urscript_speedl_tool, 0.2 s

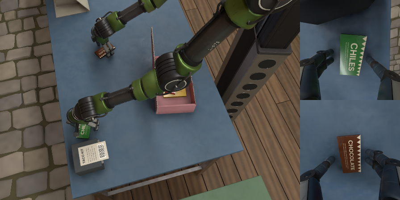R -239 1087 805, 0 100 0, 67 0 -74, 74, tips 0 -46 146, 12 45 146, -12 45 147. L -292 1087 382, 0 100 0, -100 0 9, 78, tips 0 48 146, 12 -47 147, -12 -47 147. Base. Camera 1105, 0 90 43, 100 0 0

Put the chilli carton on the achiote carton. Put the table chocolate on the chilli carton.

speedl(in_tool([0.000, 0.000, 0.000, 0.00, 0.00, 0.00]), a=5) # right
rq_move(105) # right
set_thumb([0.000, 0.000, 0.000]) # right
set_index([0.000, 0.000, 0.000]) # right
set_middle([0.000, 0.000, 0.000]) # right
speedl(in_tool([0.000, 0.000, 0.000, 0.00, 0.00, 0.00]), a=5) # left
rq_move(97) # left
set_thumb([0.000, 0.000, 0.000]) # left
set_index([0.000, 0.000, 0.000]) # left
set_middle([0.000, 0.000, 0.000]) # left
set_base([0.000, 0.000, 0.00])
